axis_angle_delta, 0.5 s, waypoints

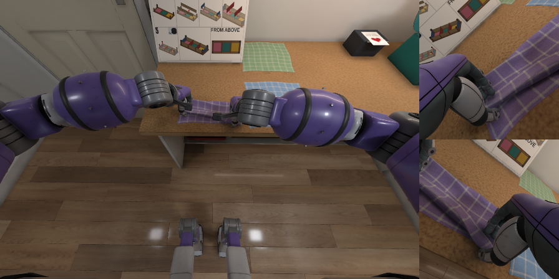R 479 -88 16, 2 0 -100, 100 -5 2, 26, tips 15 27 124, 21 68 125, 4 68 125, -13 66 122. L 526 91 17, 3 -1 -100, -97 24 -3, 24, tips 15 -28 124, 21 -66 125, 4 -67 125, -12 -66 122. Base. Head 0 62. Camera 170 0 444, 47 0 -88, 0 -100 0

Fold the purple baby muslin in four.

right position: -0.3 0.0 0.0; rotation: 0.38 0.92 -0.05 0.1; gripper: 1.1; thumb: 0.1 1.1 -0.2; index: 0.0 -0.8 0.0; middle: 0.0 -0.7 0.0; ring: 0.0 -0.8 0.0
left position: -0.3 0.1 0.0; gripper: 1.3; thumb: 0.0 -0.5 0.0; index: 0.0 0.7 0.0; middle: 0.0 0.6 0.0; ring: 0.0 0.6 0.0
base: 0.0 0.0 0.0
